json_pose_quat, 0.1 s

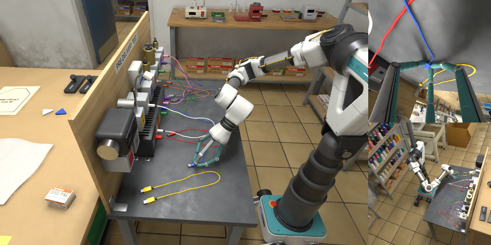R 532 25 13, 52 23 -82, -41 91 0, 10, tips 0 -16 199, 3 8 197, -6 8 198. Base. Camera 561 629 740, 3 -77 -64, -100 -4 1
{"arm": {"position": [0.532, 0.025, 0.013], "rotation": [0.292, -0.198, 0.934, 0.062], "gripper": 0.010, "thumb": [0.000, -0.016, 0.199], "index": [0.003, 0.008, 0.197], "middle": [-0.006, 0.008, 0.198]}, "base": [0.000, 0.000, 0.000]}

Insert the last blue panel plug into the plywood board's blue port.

{"arm": {"position": [0.532, 0.024, 0.014], "rotation": [0.292, -0.197, 0.934, 0.062], "gripper": 0.021, "thumb": [0.000, 0.011, 0.189], "index": [-0.016, -0.013, 0.185], "middle": [0.014, -0.013, 0.186]}}
